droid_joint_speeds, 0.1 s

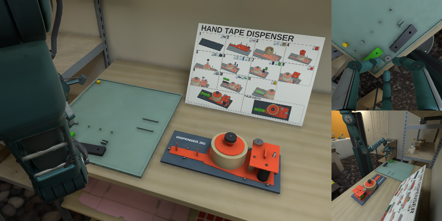R joints -97 8 113 -21 -86 -152, 70 389 106, 1 0 -100, -43 -90 -1, 32, tips 0 -24 153, 21 12 152, -21 12 153. Torso joints 730. Base. Camera 138 -265 614, 30 72 -63, 92 -39 -1

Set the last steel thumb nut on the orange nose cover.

[-0.10, -0.16, -0.32, 0.07, 0.51, 0.02, 0.78, 0.000, 0.000, 0.000, 0.000, 0.000, 0.000, 0.000, 0.000, 0.000, 0.000, 0.000, 0.000, 0.00]
